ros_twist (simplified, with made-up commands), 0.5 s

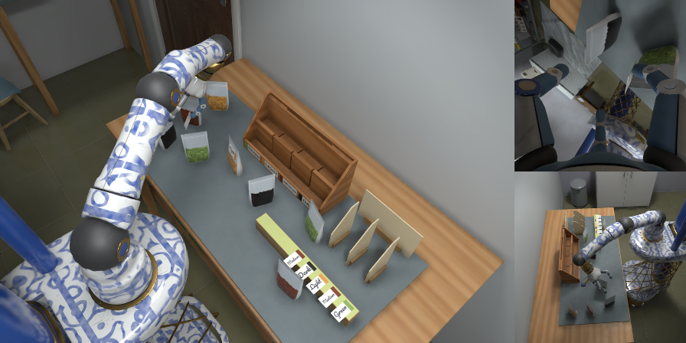R 477 374 206, -53 28 -80, -3 -95 -31, 103, tips 0 -59 147, 52 30 147, -52 30 147. Base. Camera 47 -488 1078, 41 46 -79, 74 -67 0

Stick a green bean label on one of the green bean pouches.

twist: {linear: {x: 0.007, y: -0.003, z: -0.077}, angular: {x: 0.14, y: 0.15, z: -0.18}}
gripper: {position: 0.101}
thumb: {thumb_x: 0.000, thumb_y: 0.000, thumb_z: 0.000}
index: {index_x: -0.002, index_y: -0.002, index_z: -0.002}
middle: {middle_x: 0.000, middle_y: 0.000, middle_z: 0.000}
cmd_vel: {linear: {x: 0.000, y: 0.000}, angular: {z: 0.000}}
